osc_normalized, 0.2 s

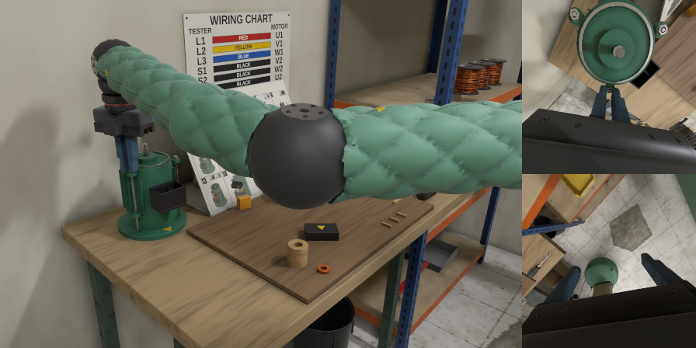R 686 -277 1133, 0 0 -100, 0 -100 0, 110. L 571 982 974, -1 -1 -100, -60 -80 1, 10. Base. Camera -301 958 1296, 89 -27 -38, -29 -96 0

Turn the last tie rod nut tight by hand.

[0.000, 0.000, 0.000, 0.000, 0.000, 0.000, -1.00, 0.007, 0.007, 0.002, -0.003, -0.010, -0.570, 0.87, 0.000, 0.000, 0.000]
